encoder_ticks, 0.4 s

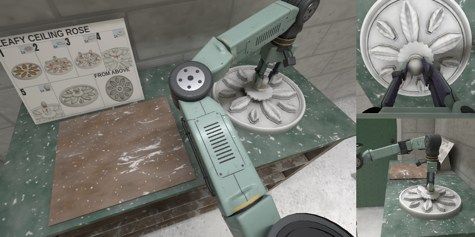R joints -12 103 79 85 78 102 114, 695 -294 101, 0 0 -100, 17 99 0, 34. Torso joints 617. Base. Camera 296 145 553, 57 -15 -80, -29 -96 -2
1912,3222,2945,3014,2931,3207,3347,34,617,0,0,2048

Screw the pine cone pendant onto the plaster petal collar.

1913,3222,2947,3016,2934,3207,3864,0,618,0,0,2048
